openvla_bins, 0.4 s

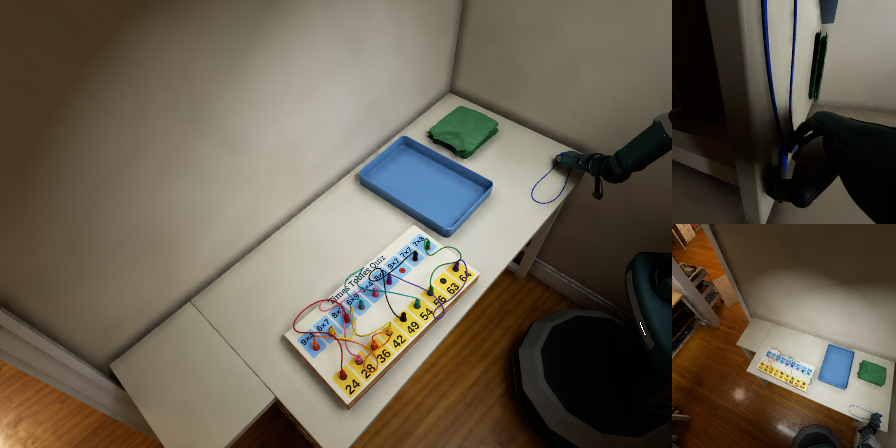R 801 -208 1464, 49 -9 87, -80 -43 41, 11, tips 17 28 106, 18 66 108, 6 43 75. Base. Camera 1098, -8 -61 -79

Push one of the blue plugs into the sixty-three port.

127 129 131 128 128 128 8 128 130 128 128 124 128 128 128 128 128 128 128
